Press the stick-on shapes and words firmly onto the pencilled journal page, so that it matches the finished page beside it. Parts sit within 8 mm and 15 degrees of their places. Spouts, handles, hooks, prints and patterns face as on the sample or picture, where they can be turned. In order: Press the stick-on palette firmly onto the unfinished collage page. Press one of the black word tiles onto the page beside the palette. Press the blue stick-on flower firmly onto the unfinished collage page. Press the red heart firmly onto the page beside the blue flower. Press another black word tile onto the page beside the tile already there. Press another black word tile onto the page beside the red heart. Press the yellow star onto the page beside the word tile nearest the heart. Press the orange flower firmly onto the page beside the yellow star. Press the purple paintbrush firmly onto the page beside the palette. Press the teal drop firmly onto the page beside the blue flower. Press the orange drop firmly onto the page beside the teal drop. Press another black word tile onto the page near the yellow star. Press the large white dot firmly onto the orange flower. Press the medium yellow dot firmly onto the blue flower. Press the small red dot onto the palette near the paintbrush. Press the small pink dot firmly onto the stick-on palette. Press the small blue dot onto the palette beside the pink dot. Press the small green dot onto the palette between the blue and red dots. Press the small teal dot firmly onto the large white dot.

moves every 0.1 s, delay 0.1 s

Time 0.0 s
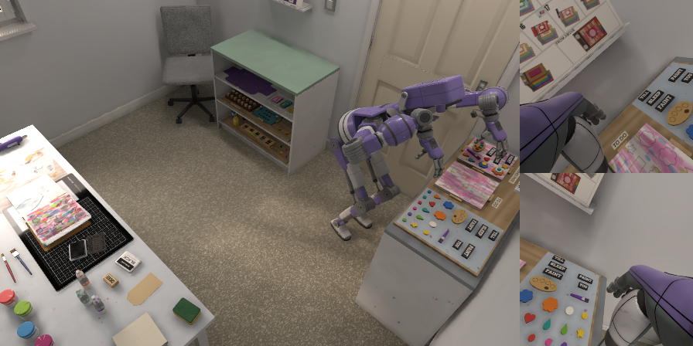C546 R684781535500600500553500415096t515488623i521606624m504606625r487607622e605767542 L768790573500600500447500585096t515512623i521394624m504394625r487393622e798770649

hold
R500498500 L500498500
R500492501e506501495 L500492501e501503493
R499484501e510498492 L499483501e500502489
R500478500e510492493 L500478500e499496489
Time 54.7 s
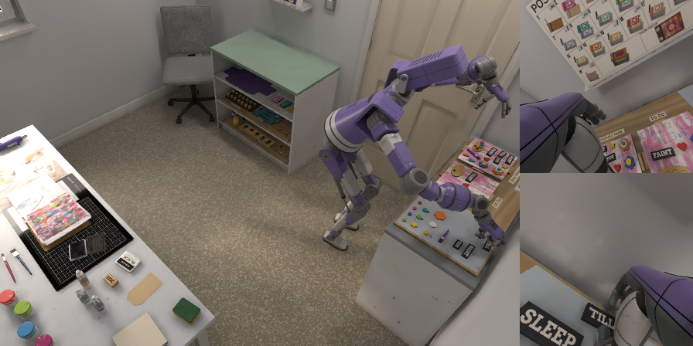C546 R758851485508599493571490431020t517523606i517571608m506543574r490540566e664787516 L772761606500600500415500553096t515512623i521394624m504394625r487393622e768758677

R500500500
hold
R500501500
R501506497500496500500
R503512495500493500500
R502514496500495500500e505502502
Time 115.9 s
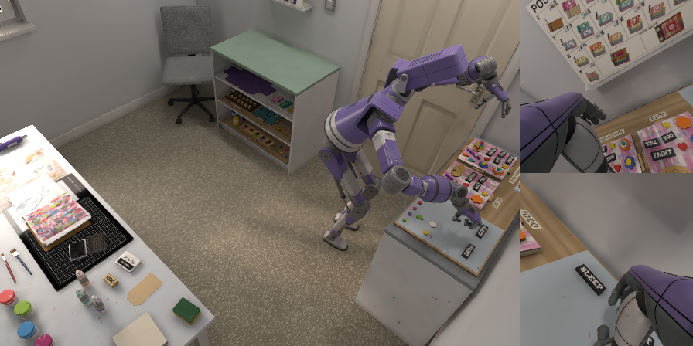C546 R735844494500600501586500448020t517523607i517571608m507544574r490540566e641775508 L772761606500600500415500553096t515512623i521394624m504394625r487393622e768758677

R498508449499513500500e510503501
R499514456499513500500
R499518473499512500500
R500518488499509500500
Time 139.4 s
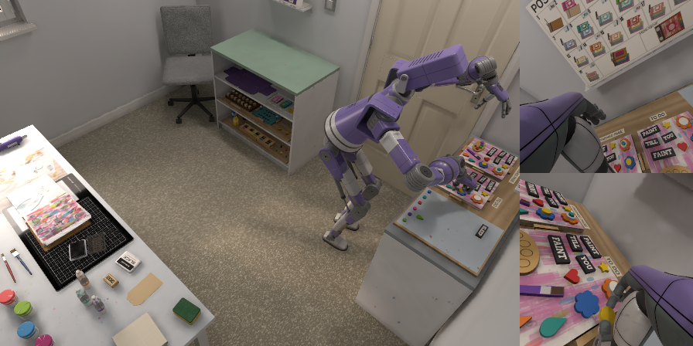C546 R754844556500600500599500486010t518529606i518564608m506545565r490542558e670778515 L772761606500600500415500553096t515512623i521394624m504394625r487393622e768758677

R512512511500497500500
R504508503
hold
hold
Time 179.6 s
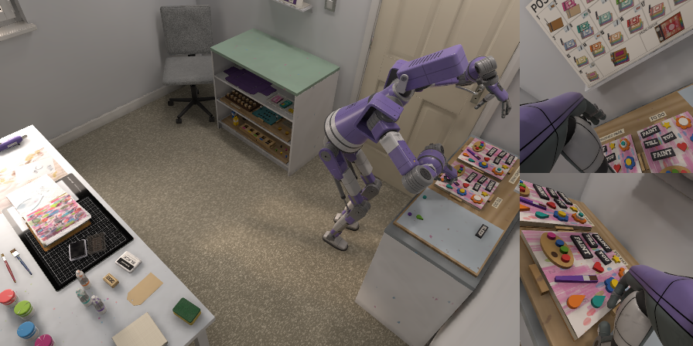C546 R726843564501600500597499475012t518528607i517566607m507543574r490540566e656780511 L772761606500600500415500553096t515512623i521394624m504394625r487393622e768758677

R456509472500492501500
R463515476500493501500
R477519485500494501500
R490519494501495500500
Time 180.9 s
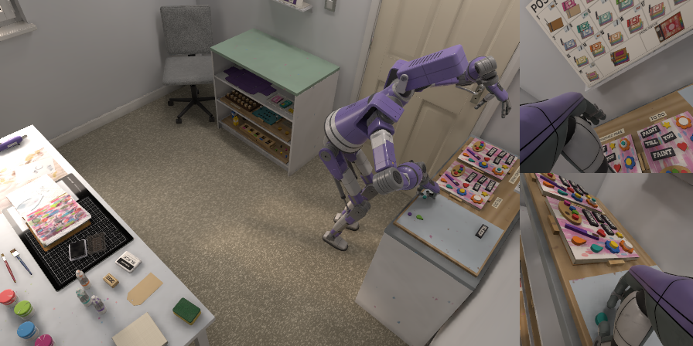C546 R710856554500600500599500488012t518528607i517566607m507543574r490540566e634779509 L772761606500600500415500553096t515512623i521394624m504394625r487393622e768758677

R500508499
R500505500
hold
Rt500503500i500498501
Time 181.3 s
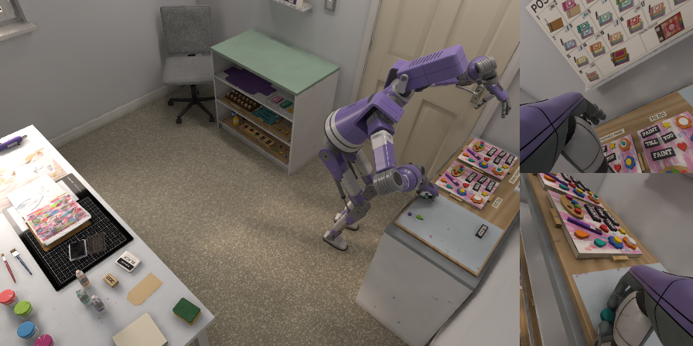C546 R710858554500600500599500488012t518528606i517566607m507543574r490540566e634780509 L772761606500600500415500553096t515512623i521394624m504394625r487393622e768758677

Rt500505500i501496501
hold
R499502500t500499500i501496500
Ri499500500
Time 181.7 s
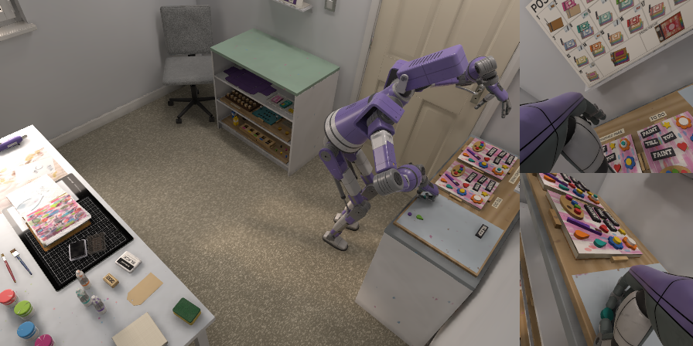C546 R711858554501600500599499488007t518531606i518562607m507543574r490540566e634780509 L772761606500600500415500553096t515512623i521394624m504394625r487393622e768758677

Rt500500499i500498499
Rt500503499i500497499m500500497r500500497
R499501500
R499499500t500503499m500500497r500500497
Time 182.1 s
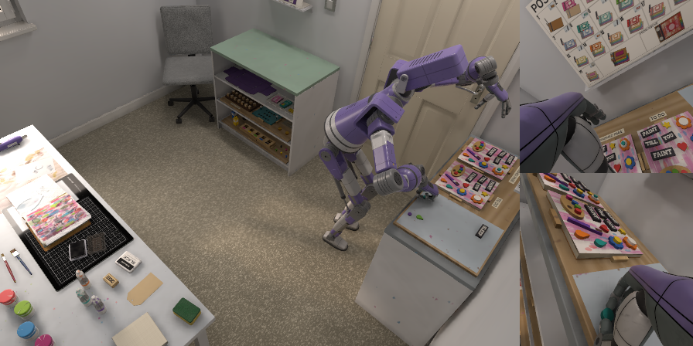C546 R710858554501600500599499488006t517531606i518561607m507543571r490540563e634780509 L772761606500600500415500553096t515512623i521394624m504394625r487393622e768758677

R499492500i500497499m500500497r500500497
R501484500t500503499m500500497
R509474499i501496499m500500497r500500497
R518469498
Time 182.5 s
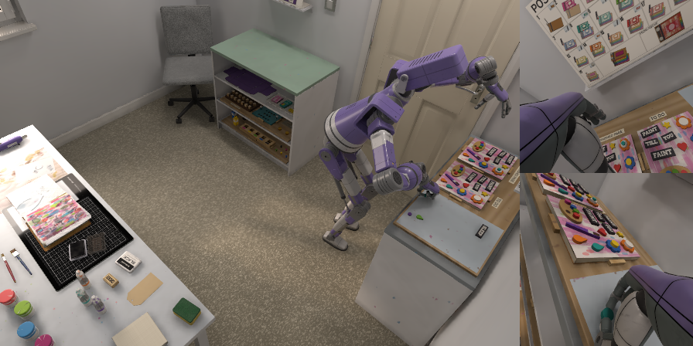C546 R712852553501600500599499488005t517532606i518561607m507543568r490540560e634778509 L772761606500600500415500553096t515512623i521394624m504394625r487393622e768758677

R532474497m500500497r500501498e526486497
R544483495
R552491494
R553497495m500501499r500501499
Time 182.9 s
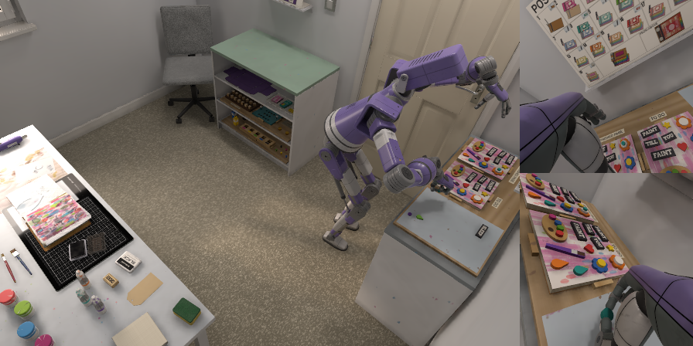C546 R729844552500600500599500488005t517532606i518561608m507543565r490541558e648774508 L772761606500600500415500553096t515512623i521394624m504394625r487393622e768758677

R552499495500500500500e543498507
R552499494e542497510
R553500494e542498513
R553500494
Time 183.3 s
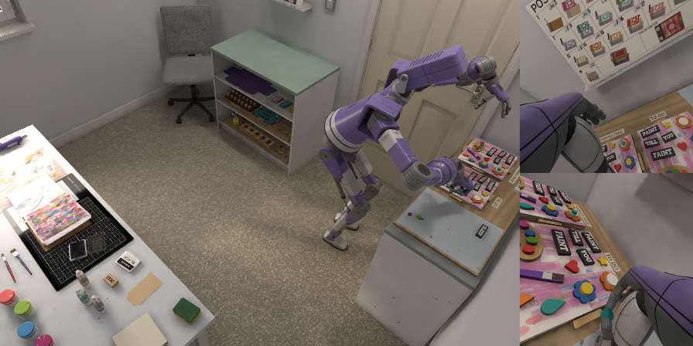C546 R754844549499600500599501488005t517533606i518561608m507544564r490542557e666773513 L772761606500600500415500553096t515512623i521394624m504394625r487393622e768758677

R549502495
R543502495
R531506496
R519507498
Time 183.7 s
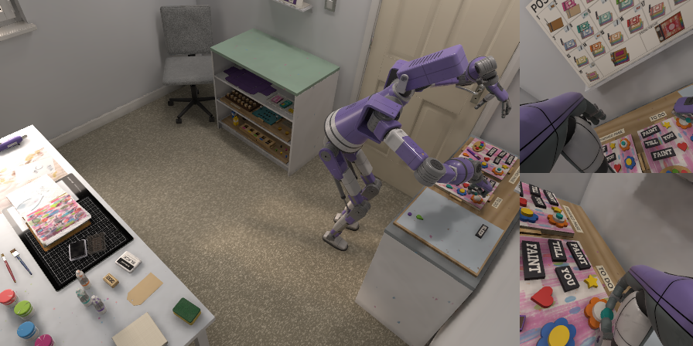C546 R769845548499600500599501488005t517533606i518561608m507544564r490542557e680774519 L772761606500600500415500553096t515512623i521394624m504394625r487393622e768758677

R508505499
hold
hold
hold
R499505499
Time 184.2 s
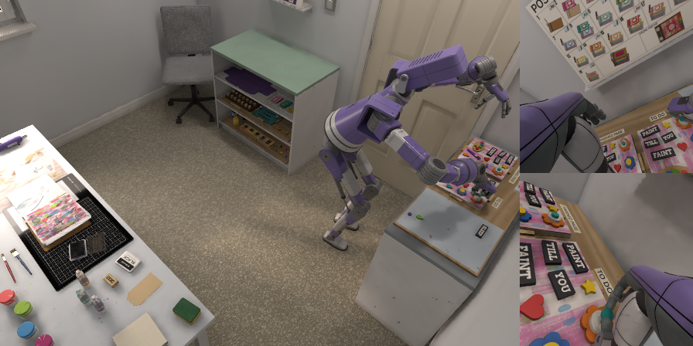C546 R771846547500600500599500488005t517533606i518561608m507544564r490542557e681775521 L772761606500600500415500553096t515512623i521394624m504394625r487393622e768758677

R498510499
R498510500e500502501
R499507500t500501500
Ri500499500
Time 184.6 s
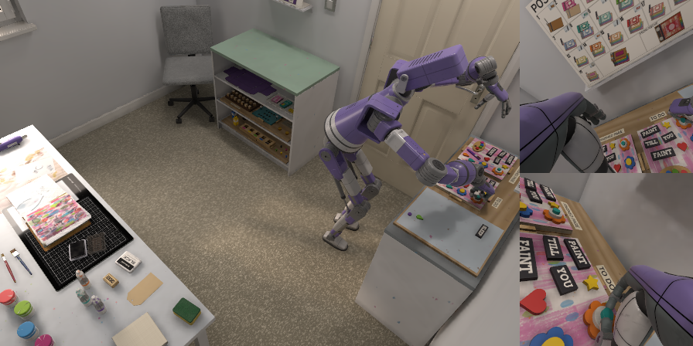C546 R771849547500600500599500488005t517532606i518561608m507544564r490542557e681776521 L772761606500600500415500553096t515512623i521394624m504394625r487393622e768758677

Rt500499500i500501500
Ri500502500
Rt500498500i500502500
Rt500497501i500503500
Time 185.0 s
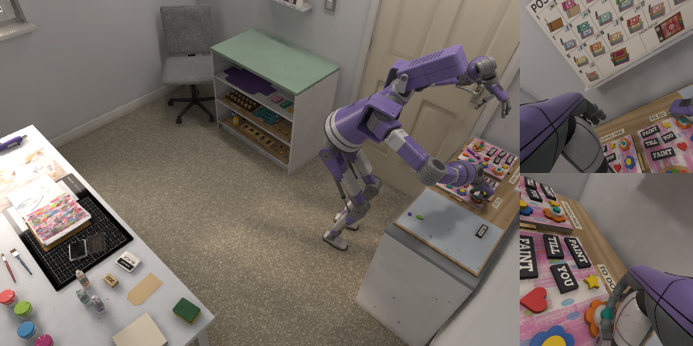C546 R771849547500600500599500488007t517531606i518562607m507544564r490542557e681776521 L772761606500600500415500553096t515512623i521394624m504394625r487393622e768758677

Rt500497500
Ri499503501
R500499500t500499499
R501493500
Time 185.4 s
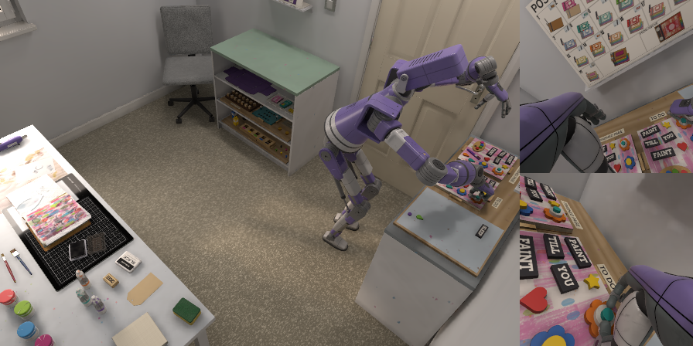C546 R770849547500600500599500488012t517528606i518565608m507544564r490542557e681776521 L772761606500600500415500553096t515512623i521394624m504394625r487393622e768758677

R502487500
R506489499m500499504r500499503
R509496498t500500501m500500506r500499505
R509503499m500499507r500499506
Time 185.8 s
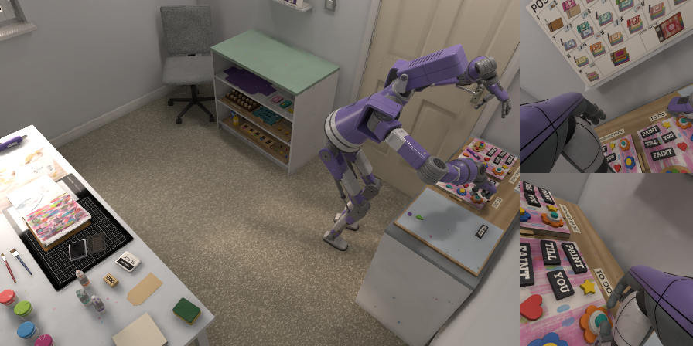C546 R773846547500600500599500488012t517528606i518566608m507544568r490541560e682775521 L772761606500600500415500553096t515512623i521394624m504394625r487393622e768758677

R505506500m499500505r500499505
R501508500m499500504
R500507500r500500502
R500506500
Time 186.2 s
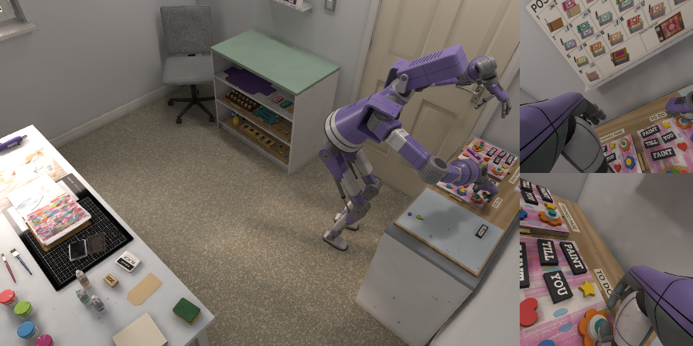C546 R774848547500600500599500488012t517528605i518566608m506544574r490540565e683776522 L771761606500600500415500553096t515512623i521394624m504394625r487393622e768758677

hold
hold
R500496500
R499486500t500496502i500502499
R498470500t499490501i499508499e495481493
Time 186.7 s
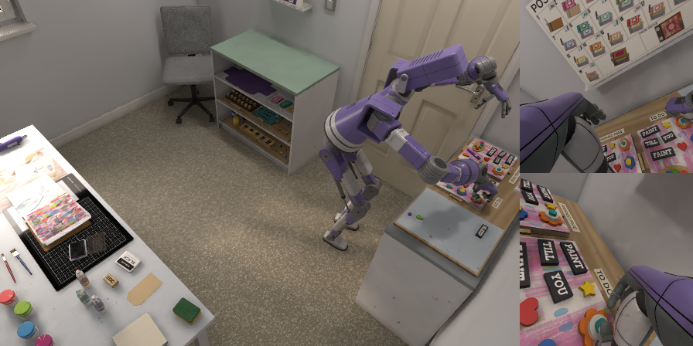C546 R774845547500600500599500488013t517527606i518567608m506544574r490540566e683775522 L772761606500600500415500553096t515512623i521394624m504394625r487393622e768758677

R492458501t498486503i498513502e492474490
R480454504t497485509i498516510e482473485
R467460507t498489511i498512512e474477483
R456470508e467483482
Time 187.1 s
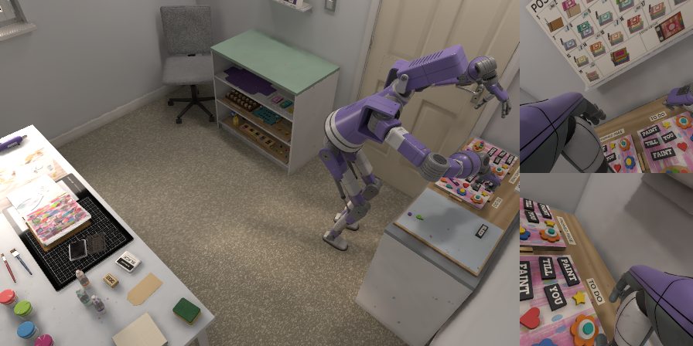C546 R766828548501600499599499488039t515510615i515585617m506544574r490540566e676765516 L772761606500600500415500553096t515512623i521394624m504394625r487393622e768758677

R449480509e463489483
R445488510t500499501e461494485
R445490511e462495488
R448493511t501499500e463498490
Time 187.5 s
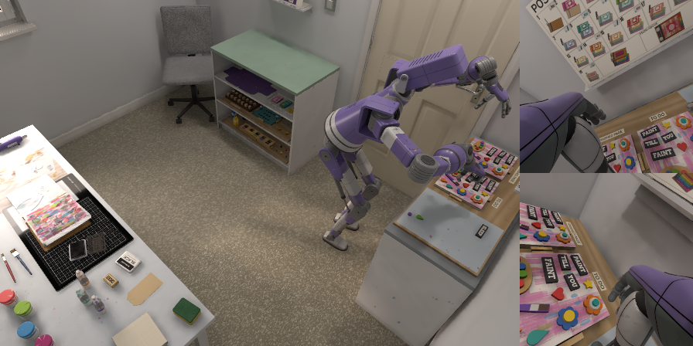C546 R741821553501600499599499488042t515508619i514586620m506544574r490540566e660761510 L772761606500600500415500553096t515512623i521394624m504394625r487393622e768758677

R452494509e466498493
R462495507e472497495
R475497505
R487499503
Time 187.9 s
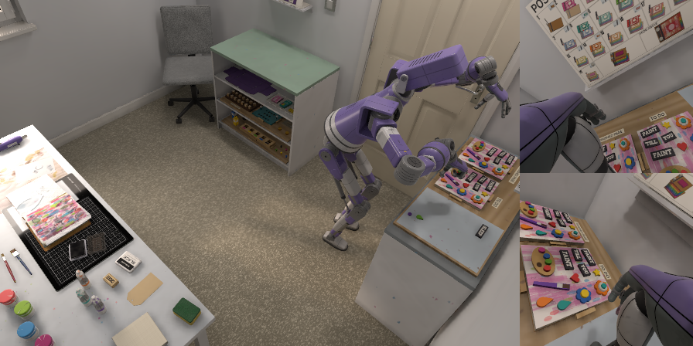C546 R727819556501600500599499488043t516507619i514586620m506544574r490540566e648760507 L772761606500600500415500553096t515512623i521394624m504394625r487393622e768758677

hold
hold
hold
hold
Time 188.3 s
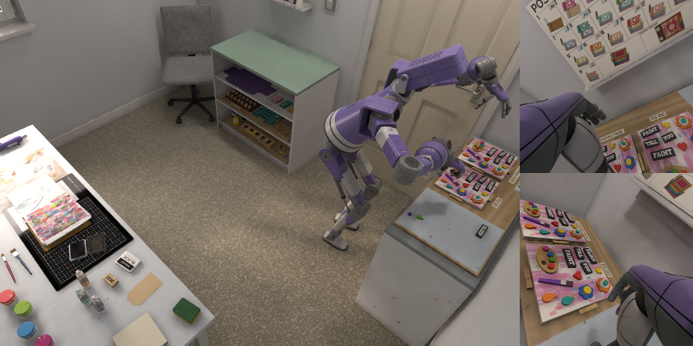C546 R727819556500600500599500488043t516507619i514586620m506544574r490540566e647760507 L772761606500600500415500553096t515512623i521394624m504394625r487393622e768758677

hold
hold
hold
hold
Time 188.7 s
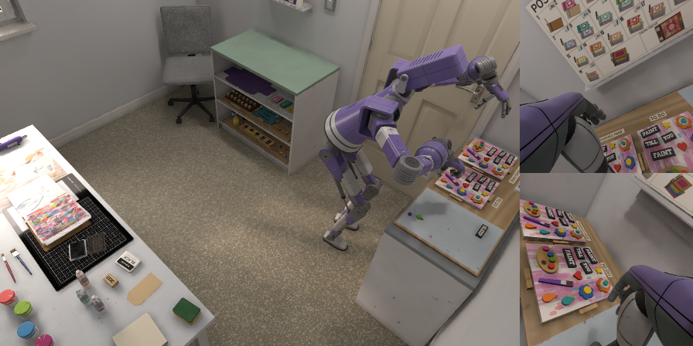C546 R727819556500600500599500488043t516507619i514586620m506544574r490540566e647760507 L772761606500600500415500553096t515512623i521394624m504394625r487393622e768758677

hold
hold
hold
hold
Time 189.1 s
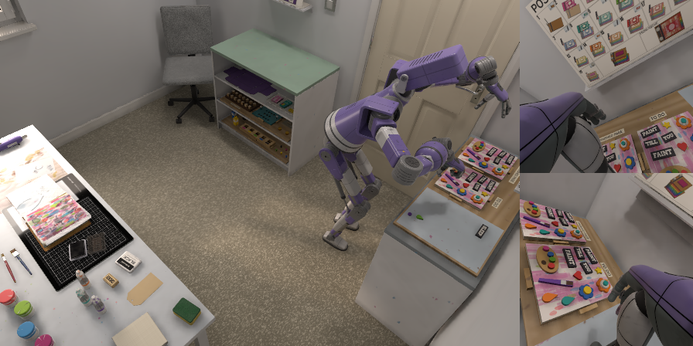C546 R727819556500600500599500488043t516507619i514586620m506544574r490540566e647760507 L772761606500600500415500553096t515512623i521394624m504394625r487393622e768758677

done
